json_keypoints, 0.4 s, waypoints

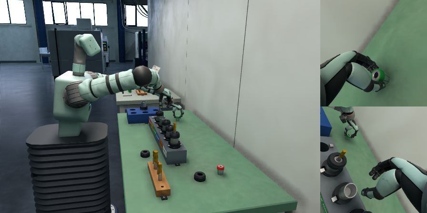R 541 11 208, 1 0 -100, 92 39 1, 33, tips 13 14 105, 20 62 105, 6 59 105. L 714 318 37, 0 0 -100, -98 21 0, 29, tips 12 -17 105, 20 -58 105, 6 -58 105. Camera 239 -1313 576, 19 95 -26, 98 -20 1
{"right": {"points": [540.3, 10.9, 328.4, 516.7, 0.7, 208.2, 565.8, 21.6, 208.6], "thumb": [12.8, 14.5, 104.8], "index": [19.8, 61.5, 104.9], "middle": [5.9, 59.5, 104.8]}, "left": {"points": [713.4, 318.5, 156.9, 689.6, 323.3, 36.9, 737.5, 313.0, 37.0], "thumb": [12.4, -16.7, 104.9], "index": [19.8, -58.2, 105.5], "middle": [5.5, -58.4, 105.4]}}

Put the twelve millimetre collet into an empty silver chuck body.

{"right": {"points": [555.6, -109.9, 336.3, 507.6, -126.7, 216.5, 602.6, -93.5, 216.1], "thumb": [12.8, -10.6, 103.0], "index": [19.8, 87.4, 104.7], "middle": [5.0, 87.9, 105.0]}, "left": {"points": [712.6, 316.6, 171.1, 698.1, 319.9, 51.1, 726.8, 313.6, 51.1], "thumb": [15.6, -46.5, 94.6], "index": [17.9, -42.4, 100.7], "middle": [4.7, -44.9, 99.8]}}
